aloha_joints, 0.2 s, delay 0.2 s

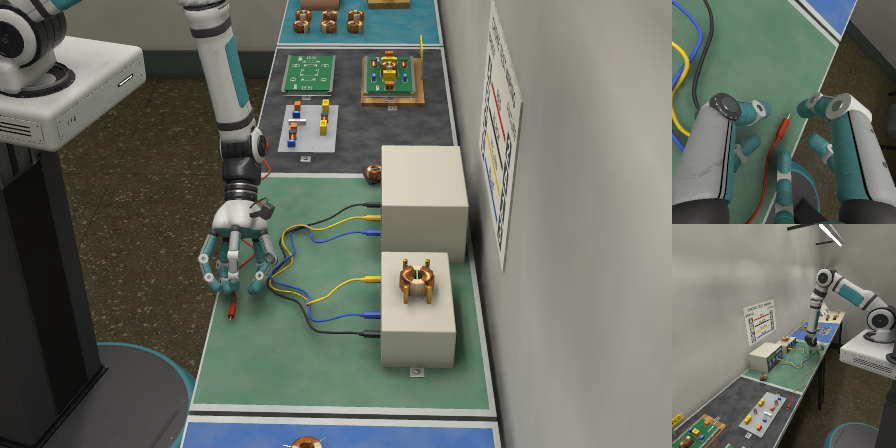R joints -6 50 120 87 -43 94, 519 -126 51, 22 -66 -72, -97 -9 -22, 56, tips 0 -36 147, 34 -11 146, 22 29 146, -21 29 146, -35 -11 146. Torso joints 777. Base. Camera 1148 -1272 1037, -30 78 -55, 94 35 -1
[-0.096, 0.864, 2.101, 1.526, -0.748, 1.637, 0.35, 0.000, -0.036, 0.147, 0.034, -0.011, 0.146, 0.022, 0.029, 0.146, -0.021, 0.029, 0.146, -0.035, -0.011, 0.146, 0.777, 0.000, 0.000, 0.000]

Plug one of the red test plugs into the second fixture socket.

[-0.091, 0.877, 2.097, 1.516, -0.748, 1.649, 0.35, 0.000, -0.035, 0.146, 0.035, -0.011, 0.146, 0.022, 0.030, 0.146, -0.021, 0.029, 0.146, -0.034, -0.011, 0.146, 0.777, 0.000, 0.000, 0.000]
